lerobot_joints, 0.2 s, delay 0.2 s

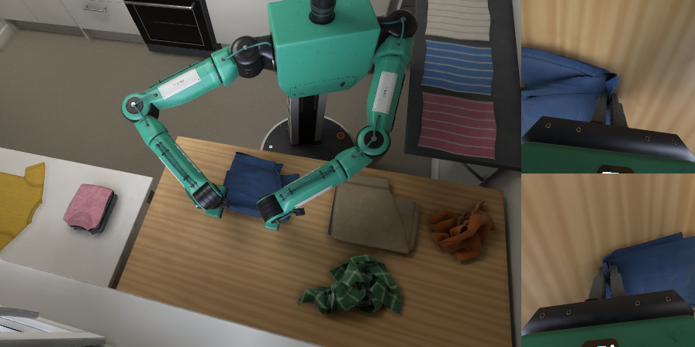R joints 71 75 -91 108 90 -80 -37, 449 -430 802, -19 8 -98, -91 34 21, 9. L joints 77 -21 -96 49 90 -89 -40, 526 -235 799, -19 8 -98, 92 -35 -20, 7. Torso joints 592. Base. Camera 919 -234 1984, -44 -3 -90, 12 99 -9
{"right_j1.pos": 71.5, "right_j2.pos": 75.3, "right_j3.pos": -90.7, "right_j4.pos": 108.4, "right_j5.pos": 89.7, "right_j6.pos": -80.4, "right_j7.pos": -36.9, "right_grip.pos": 8, "left_j1.pos": 76.7, "left_j2.pos": -20.9, "left_j3.pos": -96.1, "left_j4.pos": 49.1, "left_j5.pos": 90.0, "left_j6.pos": -88.7, "left_j7.pos": -40.3, "left_grip.pos": 7, "t1.pos": 592.1, "forward.pos": 0.0, "left.pos": 0.0, "turn_left.pos": 0.0}

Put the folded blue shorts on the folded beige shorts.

{"right_j1.pos": 72.2, "right_j2.pos": 75.9, "right_j3.pos": -90.2, "right_j4.pos": 110.4, "right_j5.pos": 88.9, "right_j6.pos": -81.9, "right_j7.pos": -35.7, "right_grip.pos": 4, "left_j1.pos": 77.9, "left_j2.pos": -19.9, "left_j3.pos": -95.5, "left_j4.pos": 51.9, "left_j5.pos": 89.9, "left_j6.pos": -89.3, "left_j7.pos": -38.6, "left_grip.pos": 5, "t1.pos": 591.8, "forward.pos": 0.0, "left.pos": 0.2, "turn_left.pos": 0.0}
